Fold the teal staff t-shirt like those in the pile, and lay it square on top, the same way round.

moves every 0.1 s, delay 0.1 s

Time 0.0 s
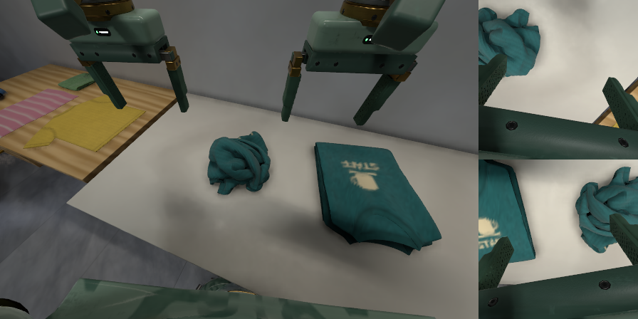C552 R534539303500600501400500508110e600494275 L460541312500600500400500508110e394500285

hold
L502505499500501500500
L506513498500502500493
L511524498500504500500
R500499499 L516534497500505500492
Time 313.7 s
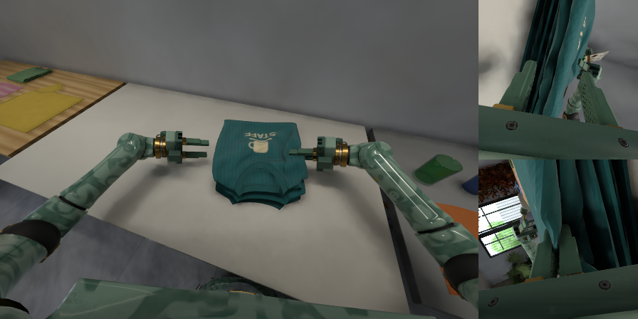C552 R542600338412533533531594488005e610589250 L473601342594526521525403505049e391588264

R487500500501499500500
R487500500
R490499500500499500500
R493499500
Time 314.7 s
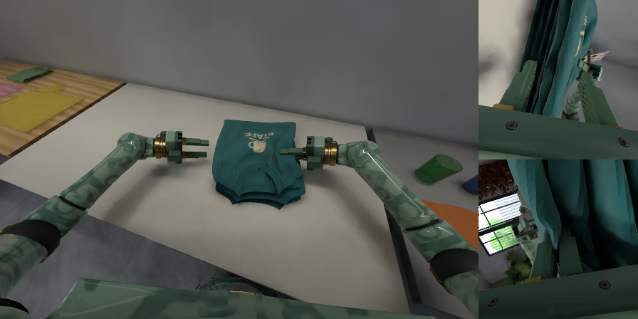C552 R535601339411533532531595489005e607590252 L473601342594526521525403505049e391588264

R498494501500499500519
R497493501500500500500
R497493500500500500512
R498493500
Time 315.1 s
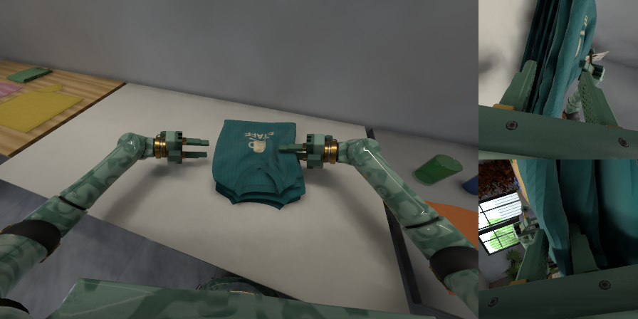C552 R534598339411533532531594489036e607590253 L473601342594526521525403505049e391588264

R498494500
R498495496
R499497492
R499499486
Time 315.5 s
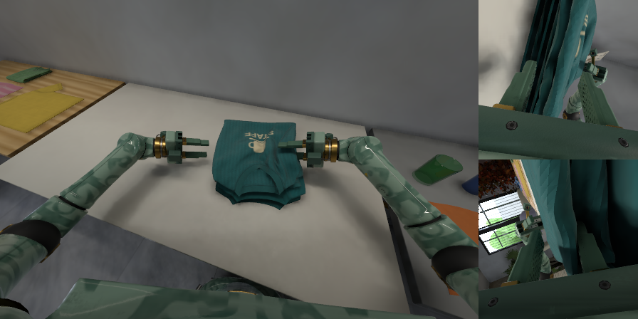C552 R534596338411533531531595489036e607589254 L473601342594526521525403505049e391588264

R499500483
R499500481
R499499481
R499499481
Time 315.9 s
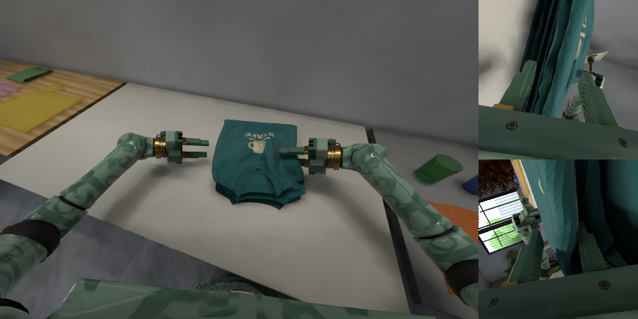C552 R533596331411533532531594489036e610589248 L473601342594526521525403505049e391588264

R499499481
R499499480500500500500
R499499480
R499499481500501500500
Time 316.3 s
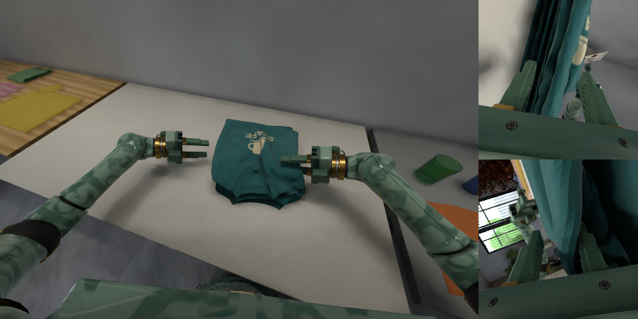C552 R533596323411533532531594489036e614589242 L473601342594526521525403505049e391588264

R499499482
R500499481
R500499481500501500500
R500499482e509493485
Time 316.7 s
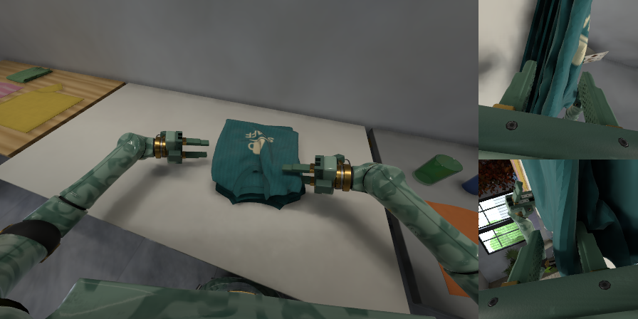C552 R533596315412533533531594489036e617588235 L473601342594526521525403505049e391588264

R499500481
R500500481500500501500
R500499482500501501500
R500499486
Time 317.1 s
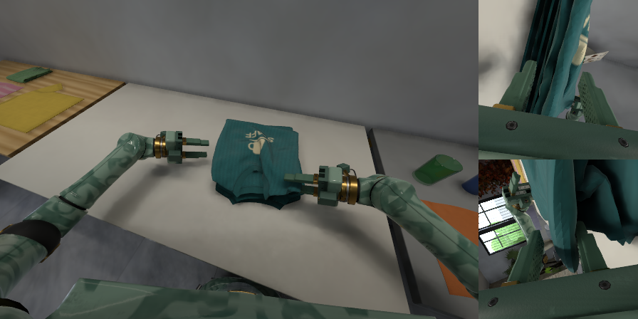C552 R533596307412532534530595489036e620585228 L473601342594526521525403505049e391588264

R500500489
R500499494
hold
hold
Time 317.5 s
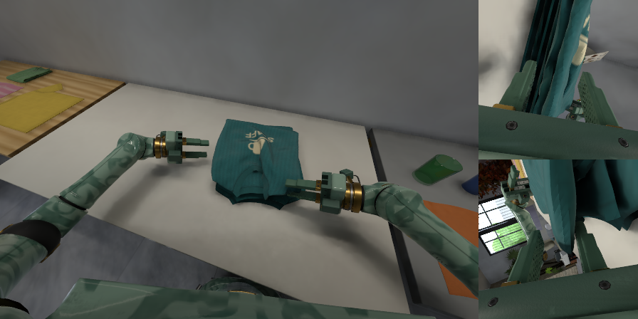C552 R533596303412532535530595488036e622583224 L473601342594526521525403505049e391588264

hold
R501503499500500500488
R501506499500500500476
R502506499
R502506498500500500494
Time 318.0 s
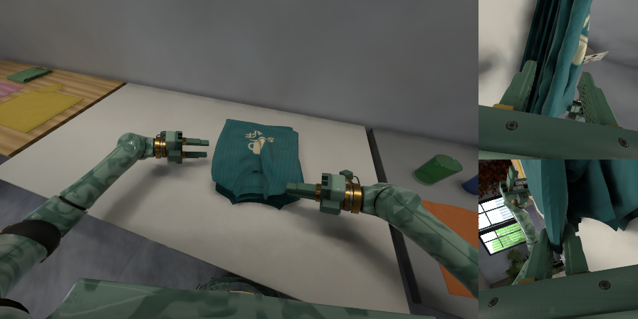C552 R533597303412532535530595488012e621584223 L473601342594526521525403505049e391588264

R502506498500500500494
R502506499
hold
hold
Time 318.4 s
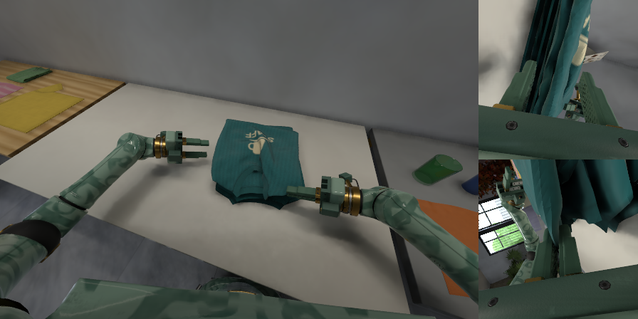C552 R534600302412532535530595488005e621584222 L473601342594526521525403505049e391588264

R501499501500499500500
R504499503500497500500
R506500506500496500500
R508500508500495500500
